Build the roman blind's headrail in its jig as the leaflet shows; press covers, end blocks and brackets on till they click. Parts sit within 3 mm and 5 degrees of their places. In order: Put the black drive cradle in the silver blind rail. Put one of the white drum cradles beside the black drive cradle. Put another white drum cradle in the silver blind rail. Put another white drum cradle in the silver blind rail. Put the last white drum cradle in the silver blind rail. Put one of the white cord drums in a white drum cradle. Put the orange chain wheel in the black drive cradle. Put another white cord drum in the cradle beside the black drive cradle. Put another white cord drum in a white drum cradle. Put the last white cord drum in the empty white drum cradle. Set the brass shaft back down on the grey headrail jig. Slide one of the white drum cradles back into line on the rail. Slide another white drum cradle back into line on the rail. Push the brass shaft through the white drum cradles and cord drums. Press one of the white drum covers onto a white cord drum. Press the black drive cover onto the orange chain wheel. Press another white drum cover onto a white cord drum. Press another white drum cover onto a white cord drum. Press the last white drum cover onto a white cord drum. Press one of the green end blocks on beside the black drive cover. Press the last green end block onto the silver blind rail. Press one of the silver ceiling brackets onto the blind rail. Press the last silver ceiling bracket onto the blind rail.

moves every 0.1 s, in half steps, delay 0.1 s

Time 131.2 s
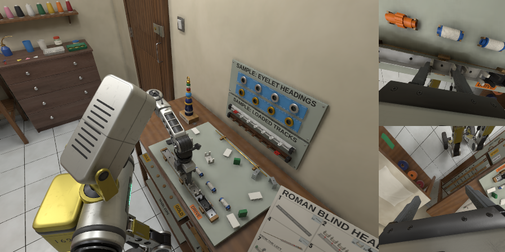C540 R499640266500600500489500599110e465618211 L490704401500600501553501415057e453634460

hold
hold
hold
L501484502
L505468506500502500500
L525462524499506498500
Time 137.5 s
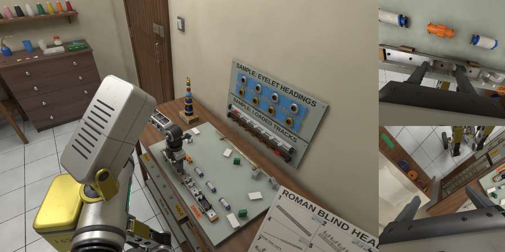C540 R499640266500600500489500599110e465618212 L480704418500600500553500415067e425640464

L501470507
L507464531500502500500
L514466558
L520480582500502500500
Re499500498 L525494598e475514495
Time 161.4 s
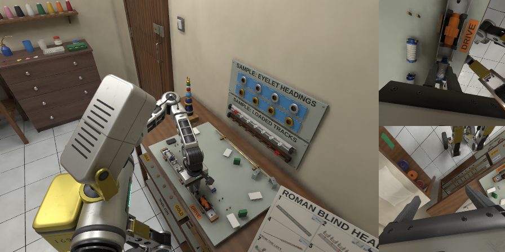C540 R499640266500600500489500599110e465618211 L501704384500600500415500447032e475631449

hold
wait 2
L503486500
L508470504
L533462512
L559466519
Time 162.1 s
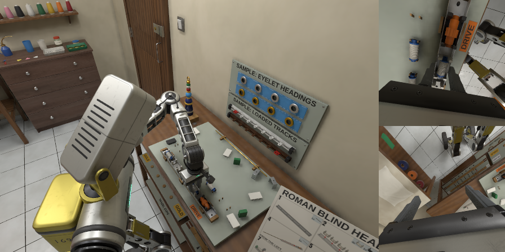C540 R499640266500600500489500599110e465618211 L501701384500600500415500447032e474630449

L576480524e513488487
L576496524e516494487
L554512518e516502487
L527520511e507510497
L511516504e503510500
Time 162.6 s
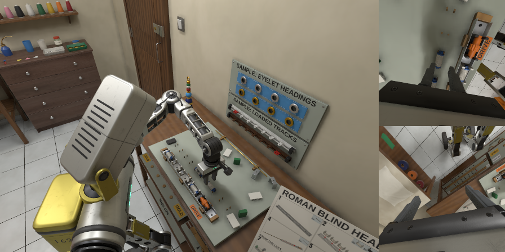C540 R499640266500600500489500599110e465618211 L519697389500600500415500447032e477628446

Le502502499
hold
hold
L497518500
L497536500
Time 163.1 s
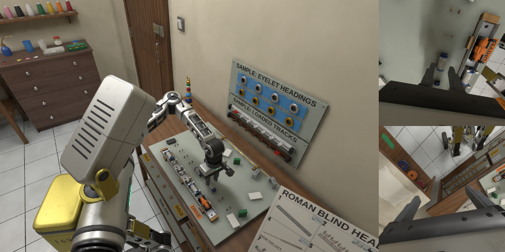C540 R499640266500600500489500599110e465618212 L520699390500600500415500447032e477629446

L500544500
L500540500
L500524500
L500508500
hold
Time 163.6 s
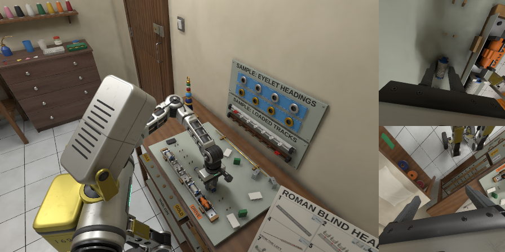C540 R499640266500600500489500599110e465618212 L520708390500600500415500447032e479633446

L500500500500500500485
hold
hold
L500500500500500500495
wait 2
L500486500
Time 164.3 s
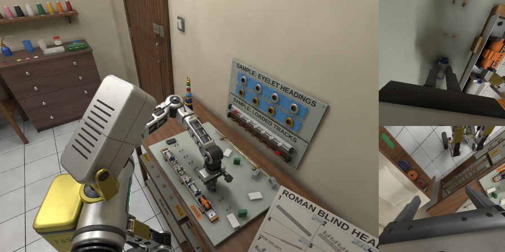C540 R499640266500600500489500599110e465618212 L520709390500600500415500447020e479633446

L498468501
L494446502
L485434504
L460446514
L432470524e445488537
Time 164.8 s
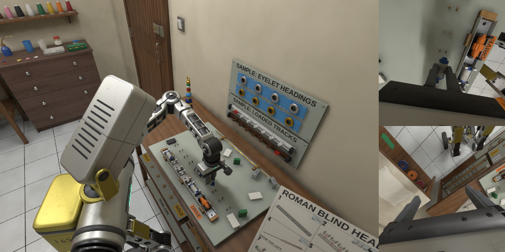C540 R499640266500600500489500599110e465618212 L517696391501600500415501447020e476629447

L414488531e430498544
L408498533e423506542
L414504531
L429508524
L456516515
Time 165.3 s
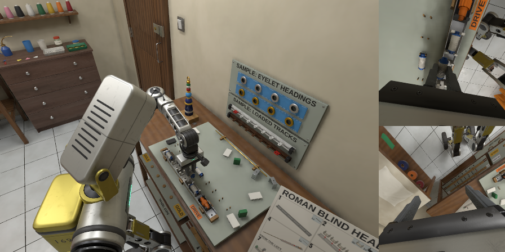C540 R499640266500600500489500599110e465618212 L495694399501600500415501447020e457630458

L478524508
L494516502
hold
hold
L500512500
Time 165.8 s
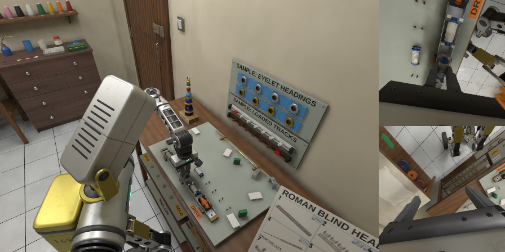C540 R499640266500600500489500599110e465618212 L490698401500600500415500447020e451632461

L500522500500502500500
L500526500
L500524500
L500516500
L500508500500500500512
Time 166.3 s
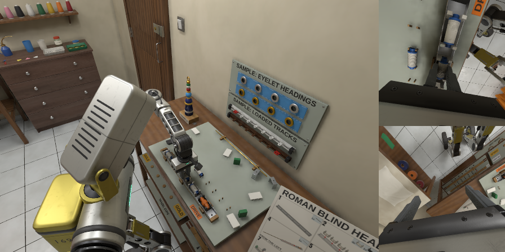C540 R499640266500600500489500599110e465618212 L490703401500600500415500448020e452634460

hold
hold
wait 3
L501486502
L507470505
L527462517
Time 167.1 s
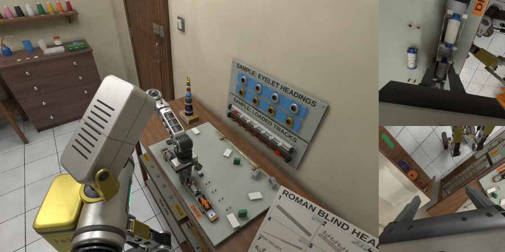C540 R499640266500600500489500599110e465618212 L490703401500600500415500448032e452634460

L552466532
L564480541e507486497
L564496541
L547512529
L525520515
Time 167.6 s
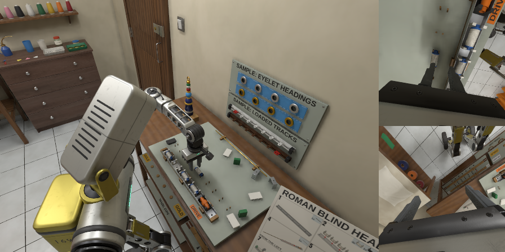C540 R499640266500600500489500599110e465618212 L503696409500600500415500448032e453631460

L508514507
L501506502
hold
hold
L500518500500498500500
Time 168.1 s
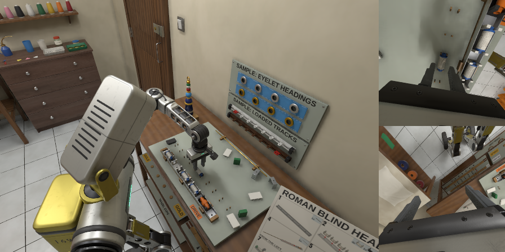C540 R499640266500600500489500599110e465618212 L507699411500600500415500448032e455632459

L500536500
L500544500
L499540498
L497524500
L500508500
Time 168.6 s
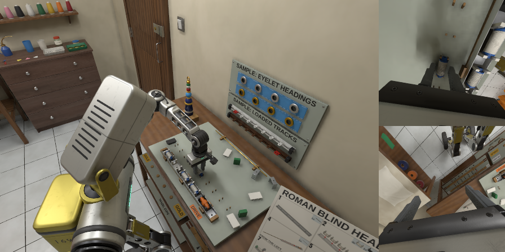C540 R499640266500600500489500599110e465618212 L507708411500600500415500447032e456635459

hold
L500500500500500500485
hold
hold
L500500500500500500495
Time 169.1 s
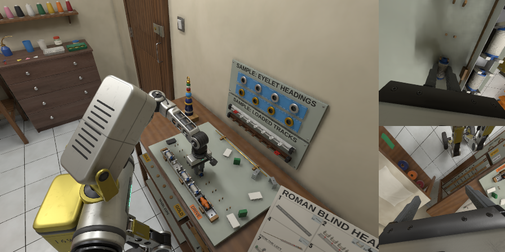C540 R499640266500600500489500599110e465618212 L507709411500600500415500447020e456635459

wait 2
L500486500
L500472500
L496452501
L490438503
L465446508
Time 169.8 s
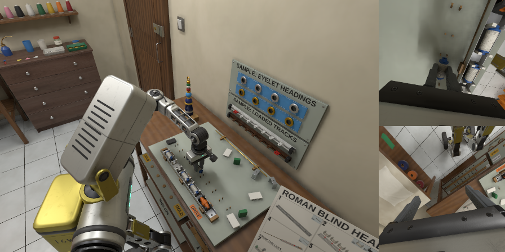C540 R499640266500600500489500599110e465618212 L506701411500600500415500447020e455634460

L439466514500500500500
L420484519
L411496521
L420504519
L436508516
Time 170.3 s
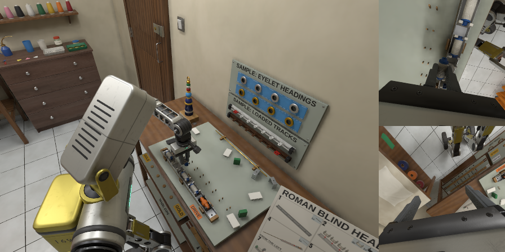C540 R499640266500600500489500599110e465618212 L487694416501600500415501447020e436636464

L459516510
L483522504
L494516499
hold
L500500500
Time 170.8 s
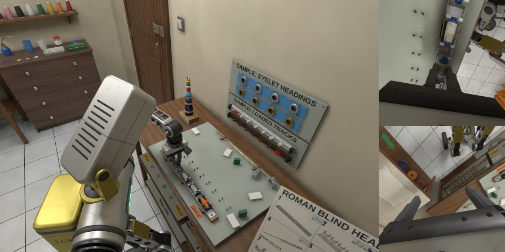C540 R499640266500600500489500599110e465618212 L479698417500600500415500447020e424640464

hold
L500502500
L500510500
L500520500
L500526500
L500526500
L502518499
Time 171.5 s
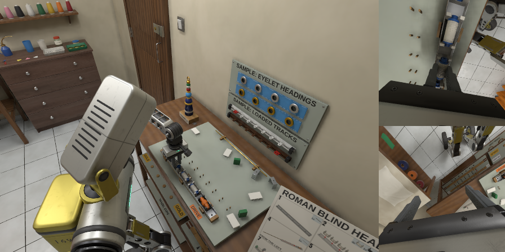C540 R499640266500600500489500599110e465618212 L479702417500600500415500447020e425640464

L500508500500500500512
L500502500
hold
hold
hold
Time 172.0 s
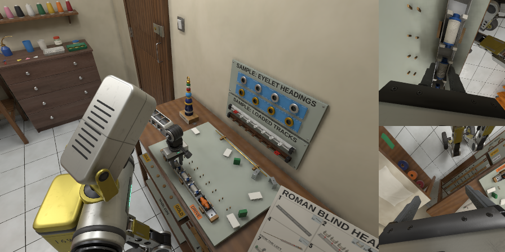C540 R499640266500600500489500599110e465618212 L480704417500600500415500447032e425640464

hold
L500490500
L504476502
L523464512502500499500
L544460526502500499485
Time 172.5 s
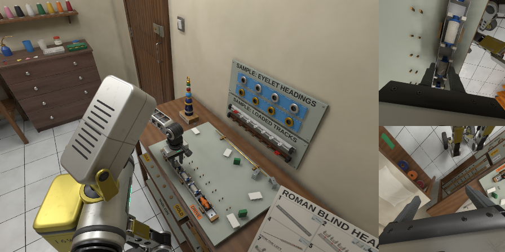C540 R499640266500600500489500599110e465618212 L481700418500600500415500447032e425640464

L566474537502500499500
L581492545502500496500e544482498
L586500549502500496500e549480497
L590500551502500496500e553480496
L590500551503500495500e558484492
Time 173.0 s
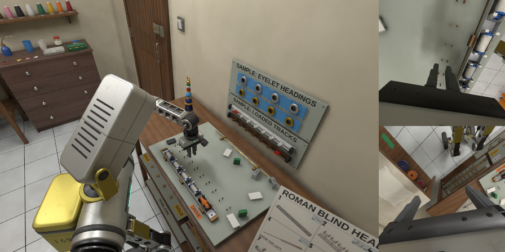C540 R499640266500600500489500599110e465618211 L501696429503600501415503447017e435636464

L590500551503500495500e556484490
L590500551503500495500
L590500551
L590500551502500496500
L590500551503500495500
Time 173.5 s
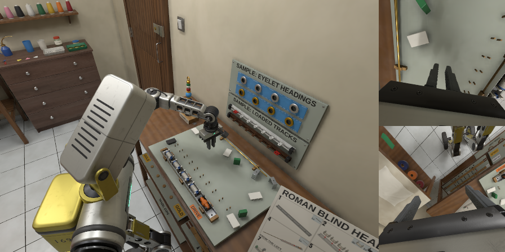C540 R499640266500600500489500599110e465618211 L526696443506600503415507447017e452632461

L590502551503500495500
L587502550503500495500
L579502544
L565504535502500496500
L540512524
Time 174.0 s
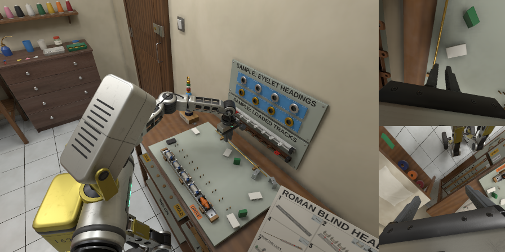C540 R499640266500600500489500599110e465618211 L549696456509599505416510447017e471633452

L520520512503500497500
L507516505
L501506502
hold
hold
L500516500
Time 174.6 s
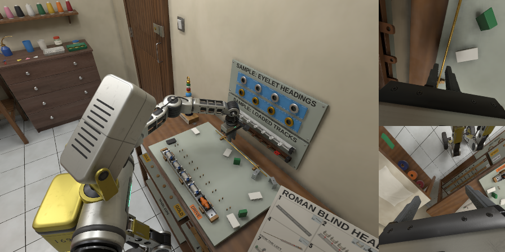C540 R499640266500600500489500599110e465618211 L553699458510599506416512447017e476635448

L500534500e505506496
L500540500
L502534499
L499522498
hold
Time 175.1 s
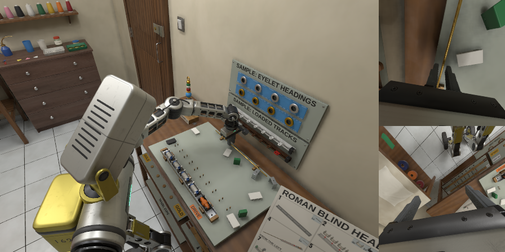C540 R499640266500600500489500599110e465618212 L553707458510599507416512447017e477637447

hold
L500500500500500500482
hold
hold
hold
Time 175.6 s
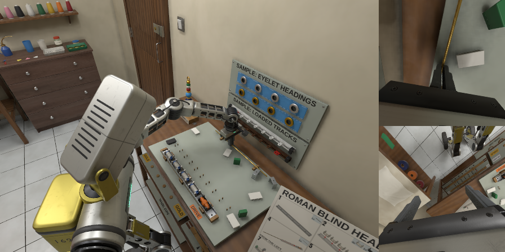C540 R499640266500600500489500599110e465618212 L553708458511599507416512447004e477638447

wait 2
L500486500
L498468501
L485448507
L465440511
L438458519498500501500
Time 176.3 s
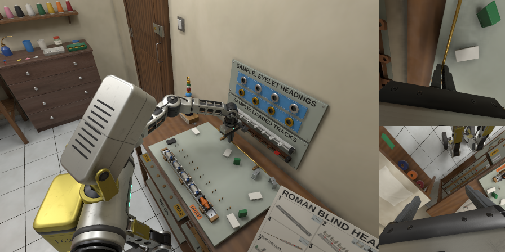C540 R499640266500600500489500599110e465618212 L551700459511599507416513447004e475635449

L415484528497500503500
L401498534497500503500
L398500533498500504500
L396500533498500504500
L396500533497500503500
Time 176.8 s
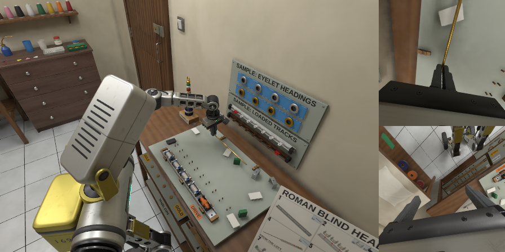C540 R499640266500600500489500599110e465618212 L526696467508599506415510448004e452633460

L397500535497500503500
L397500535498500504500
L398500533498500504500
L397500532
L397500535497500503500e413530485
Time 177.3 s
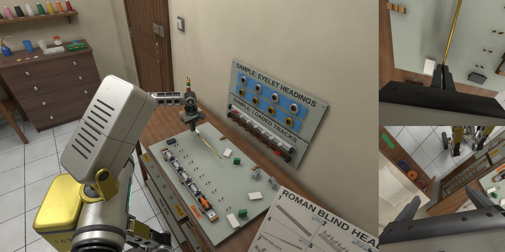C540 R499640266500600500489500599110e465618212 L497696477506600504415507448004e425639464

L397500535e417536480
L398502533498500504500
L396500533
L397498535498498504500
L397500535e441522468
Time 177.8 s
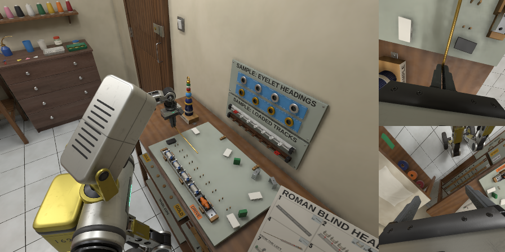C540 R499640266500600500489500599110e465618212 L469696487504600502415505448004e402647458

L398500533498500504500e445518467
L398500533e451512468
L397500532497500503500e452506467
L400502532e460504470
L415516528500500503500e470506476
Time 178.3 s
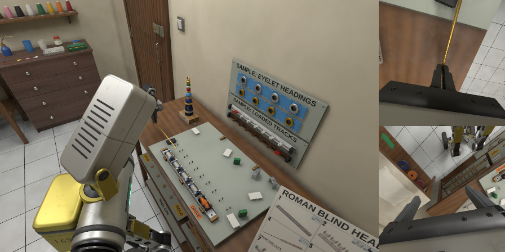C540 R499640266500600500489500599110e465618211 L440696496502600500415501447004e387651450

L434532523500500503500e481508482
L462538513
L488532504
L500518500
L500506500
